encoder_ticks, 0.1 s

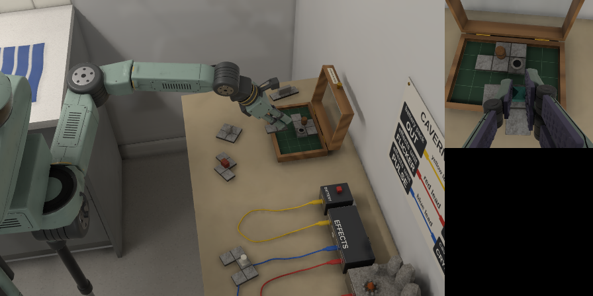R joints -87 103 90 97 92 52 -23, 795 341 904, 62 9 -78, 14 -99 0, 14. Torso joints 600. Camera 590 -692 1976, 2 66 -75, 99 -9 -6
1063,3217,3073,3149,3090,2638,1788,14,600

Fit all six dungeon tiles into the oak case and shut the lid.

1107,3211,3076,3143,3091,2635,1797,8,600
